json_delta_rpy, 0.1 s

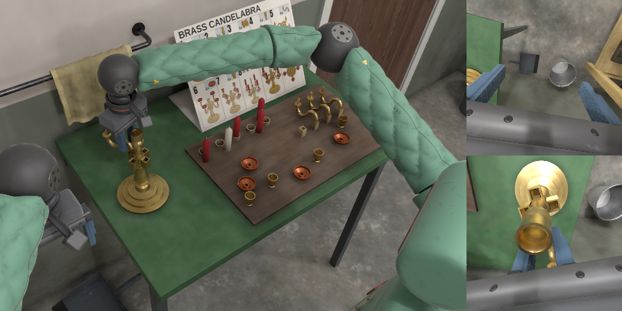R 774 194 176, 2 0 -100, -32 95 -1, 24. L 499 470 301, 0 0 -100, 0 100 0, 110. Base. Camera 21 532 1019, 50 -46 -74, -62 -78 7

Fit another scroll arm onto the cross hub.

{"right": {"position": {"x": 0.0, "y": -0.5, "z": 14.7}}}
